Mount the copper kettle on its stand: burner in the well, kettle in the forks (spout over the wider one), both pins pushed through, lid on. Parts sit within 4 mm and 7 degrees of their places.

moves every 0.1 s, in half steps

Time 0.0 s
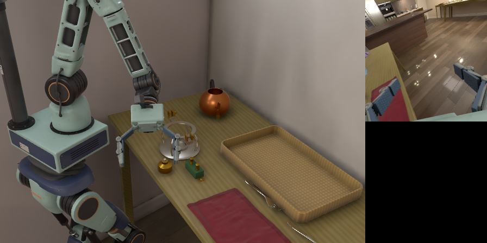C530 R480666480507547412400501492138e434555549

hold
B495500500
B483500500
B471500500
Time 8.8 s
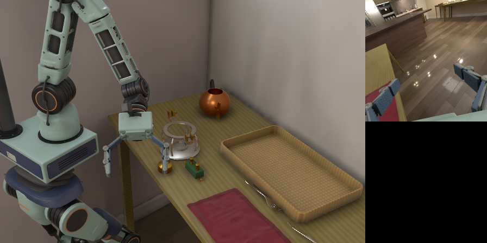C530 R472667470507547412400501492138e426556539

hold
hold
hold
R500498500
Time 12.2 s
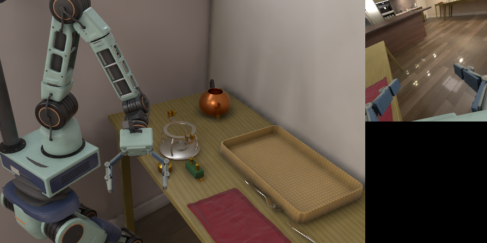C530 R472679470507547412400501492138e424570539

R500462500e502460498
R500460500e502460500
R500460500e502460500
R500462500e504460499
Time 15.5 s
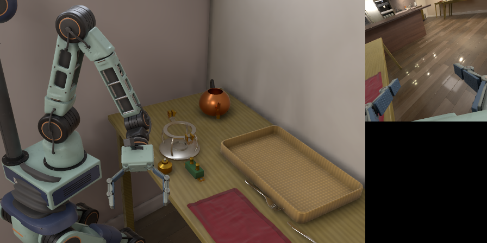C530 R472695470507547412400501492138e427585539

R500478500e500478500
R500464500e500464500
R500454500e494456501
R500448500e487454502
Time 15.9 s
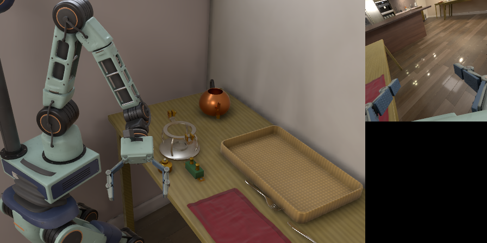C530 R472686470507547412400501492138e425578539

R500454500e494458501
R500460500e502460500
R500464500e506462499
R500462500e502460500
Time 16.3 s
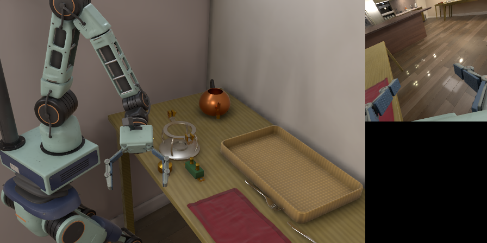C530 R472678470507547412400501492138e425568539

R500460500e500460500
R500462500e502460500
R500460500e502460500
R500466500e504462499
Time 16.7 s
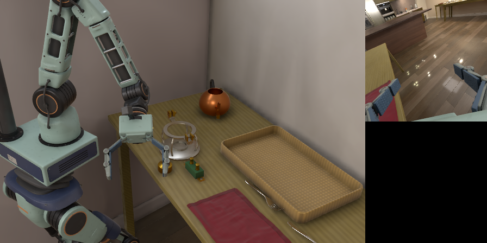C530 R472668470507547412400501492138e425559539

R498474500e515466497
R500486500e513478496
hold
R500500500
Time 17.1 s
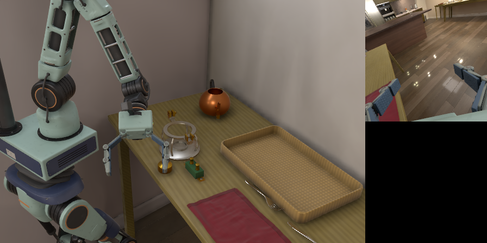C530 R472666470507547412400501492138e427555539

hold
hold
R500502500
R500510500e500510500
R500524500e498526502
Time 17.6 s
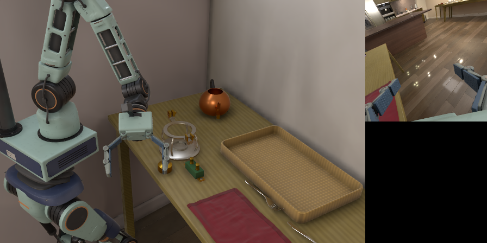C530 R472667470507547412400501492138e427556539

R500538500e500538500
R500548500e509544498
R500550500e511544498
R500542500e502540498
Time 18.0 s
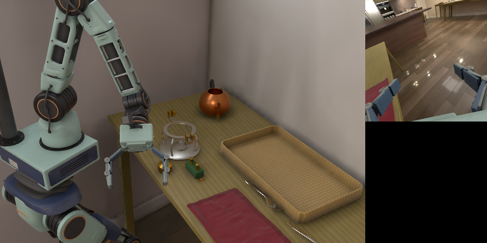C530 R472678470507547412400501492138e429565538

R498538500e498540500
R498538500e498538502
R500538500e498538502
R500538500e498540500
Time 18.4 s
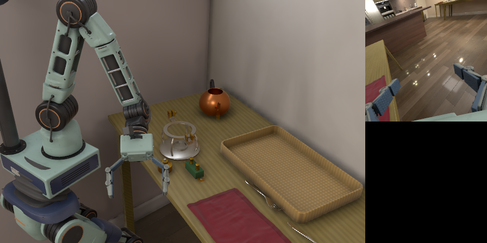C530 R472687470507547412400501492138e429574538

R500540500e498540500
R500540500e498540500
R500536500e494538501
R500524500e483534505
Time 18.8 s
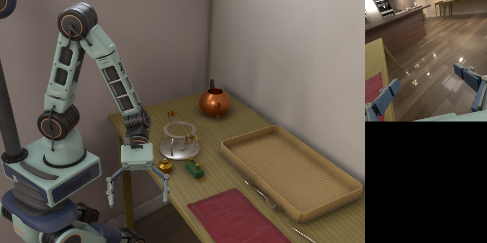C530 R472695470507547412400501492138e428583538

R500510500e487518504
hold
hold
hold
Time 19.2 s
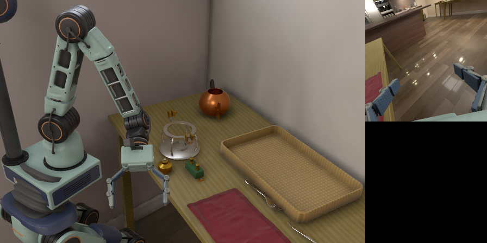C530 R472696470507547412400501492138e426585539

hold
hold
R500494500e500494500
R500482500e500480500
R500468500e500466500
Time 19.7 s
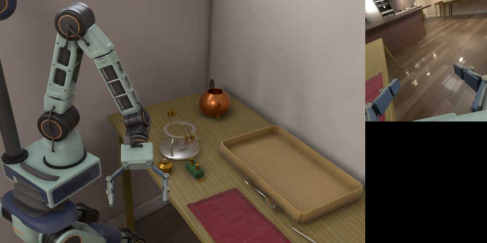C530 R472693470507547412400501492138e426583539

R500456500e496458501
R500450500e489456502
R500452500e491458502
R500458500e498460502
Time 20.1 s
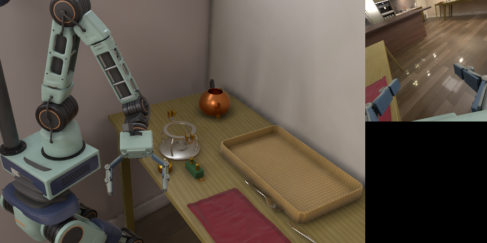C530 R472682470507547412400501492138e424573539

R502462500e502462500
R500462500e502460498
R500460500e502460498
R500462500e504460499
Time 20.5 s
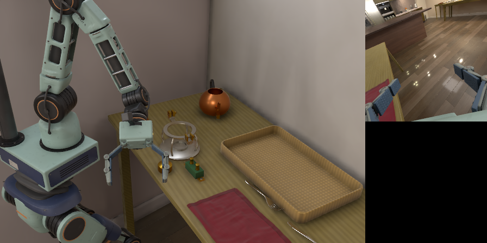C530 R472673470507547412400501492138e424565539

R500462500e504460499
R500464500e504460499
R500470500e511464498
R500482500e515476497
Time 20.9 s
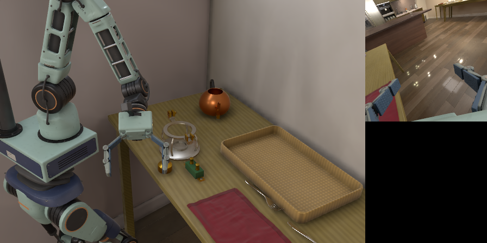C530 R472666470507547412400501492138e426556539

R500494500
hold
hold
hold
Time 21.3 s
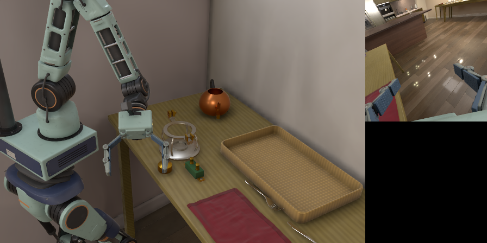C530 R472666470507547412400501492138e427555539

hold
R500502500
R500514500e498514500
R500528500e498530502
R500540500e500540500
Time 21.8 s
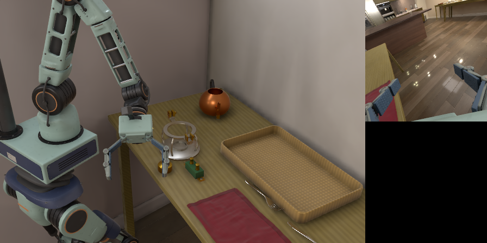C530 R472670470507547412400501492138e427558539

R500548500e509544498
R500548500e509544498
R500542500e502540500
R500540500e502540500
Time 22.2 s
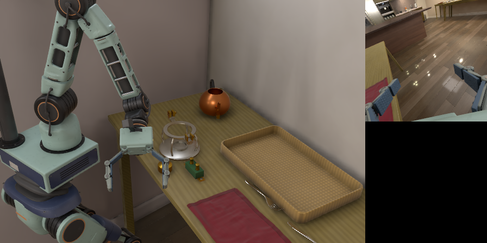C530 R472680470507547412400501492138e429568538

R500540500e500540500
R500538500e496540501
R500538500e496540501
R500538500e498540502
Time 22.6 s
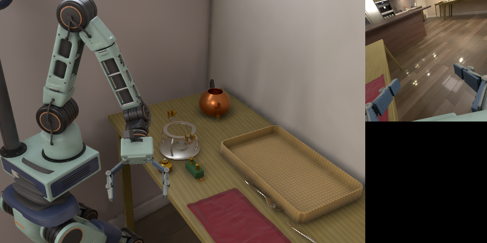C530 R472690470507547412400501492138e429577538

R500540500e498540500
R500534500e492538500
R500522500e485528503
hold
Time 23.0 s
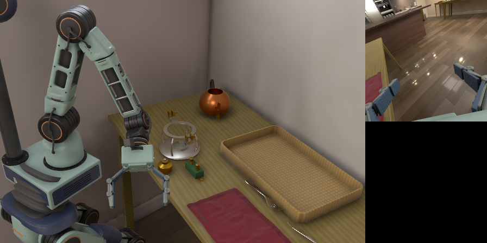C530 R472696470507547412400501492138e427585539

hold
R500500500
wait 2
R500500500
R500490500e500490500
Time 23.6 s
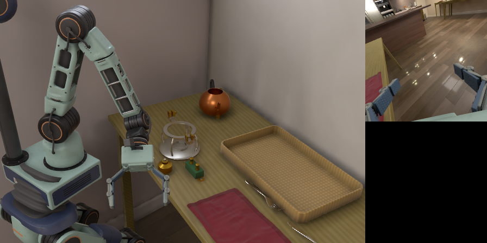C530 R472696470507547412400501492138e427585539

R500476500e500476500
R500464500e500464500
R500452500e492456500
R500450500e489456502
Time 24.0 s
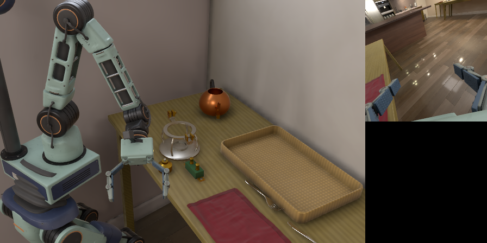C530 R472687470507547412400501492138e425577539

R500458500e496460501
R500462500e502462500
R500462500e504462499
R500460500e502460500
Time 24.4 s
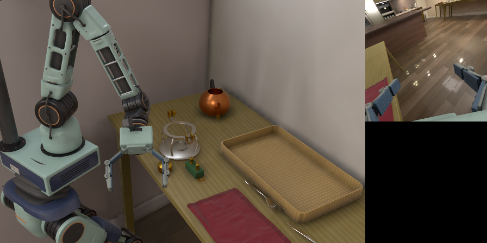C530 R472679470507547412400501492138e425568539

R500460500e500460500
R500462500e502462500
R500460500e502460500
R500464500e507462497
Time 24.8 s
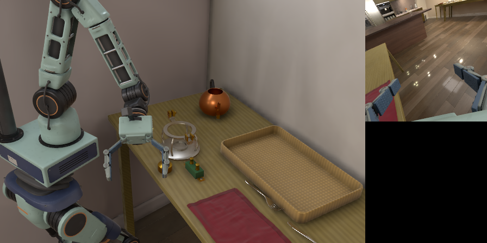C530 R472669470507547412400501492138e424559539

R500474500e517466495
R500488500e515480497
Re504494499
hold
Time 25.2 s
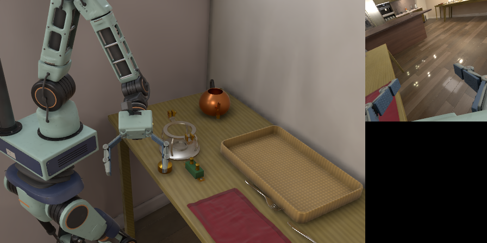C530 R472666470507547412400501492138e427555539

hold
hold
hold
R500506500e500506500
R500518500e500518500
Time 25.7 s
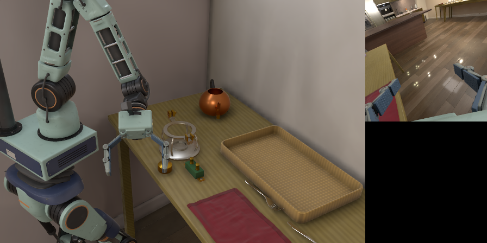C530 R472666470507547412400501492138e427555539

R500532500e500532500
R500544500e504542499
R500554500e513548498
R500550500e510546500
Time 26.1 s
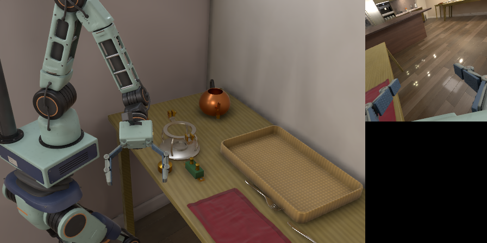C530 R472676470507547412400501492138e429564538

R500542500e502540500
R500538500e498540500
R500538500e496540499
R500538500e496540499
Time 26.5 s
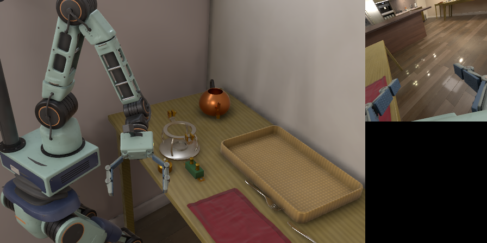C530 R472685470507547412400501492138e429573538

R500540500e496540501
R500540500e498540502
R500538500e496540501
R500530500e485536503
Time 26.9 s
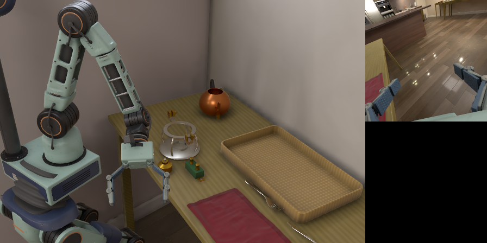C530 R472694470507547412400501492138e429582538

R500514500e485522503
hold
hold
hold
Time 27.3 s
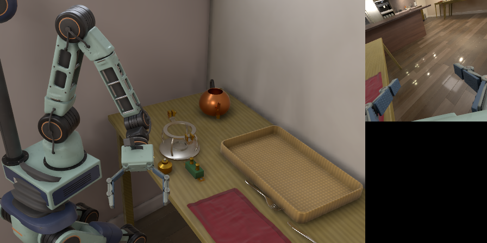C530 R472695470507547412400501492138e426585539

hold
R500502500
R500498500
R500486500e500486500
R500470500e502470500
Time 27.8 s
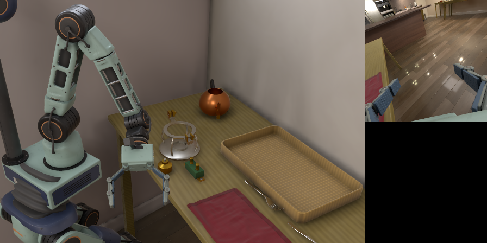C530 R472695470507547412400501492138e426584539

R500458500e498458500
R500450500e489456502
R500450500e489456502
R500458500e498460502
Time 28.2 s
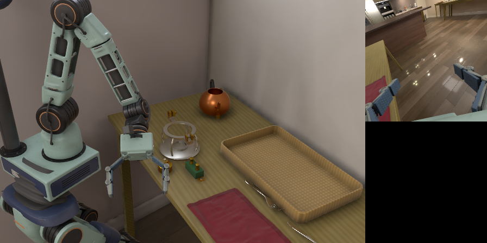C530 R472685470507547412400501492138e424574539

R500462500e502460500
R500464500e504462499
R500460500e502460498
R500460500e502460500
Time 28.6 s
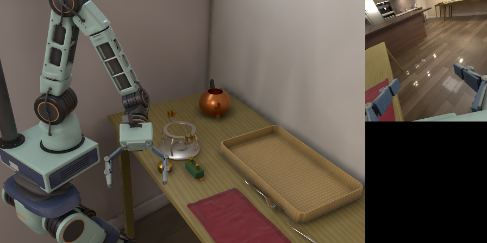C530 R472676470507547412400501492138e425565539

R500460500e502460500
R500462500e502460498
R500468500e509462498
R500480500e517472497
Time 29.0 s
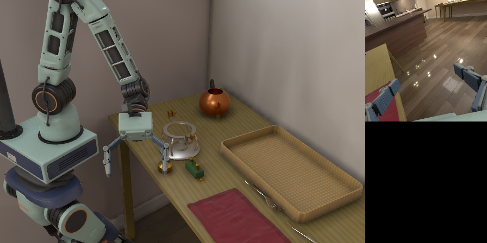C530 R472667470507547412400501492138e425556539

hold
hold
hold
hold
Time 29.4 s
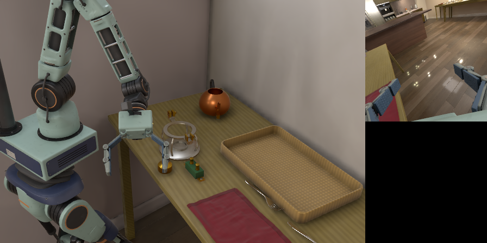C530 R472666470507547412400501492138e427555539

hold
R500502500
R500512500e500510500
R500526500e498526500
R500538500e498538500
